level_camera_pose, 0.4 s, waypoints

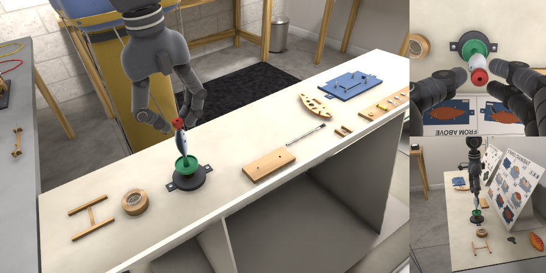R -88 296 391, 6 100 3, 88 -7 48, 24, tips 0 -24 177, 15 22 178, -15 23 178. Base. Camera 484, -6 66 75, 100 10 0
R478574348506600503588493548024t500500500i500500500m500500500 B500500500

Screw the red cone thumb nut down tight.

R479574348503600506530494595025m500501500
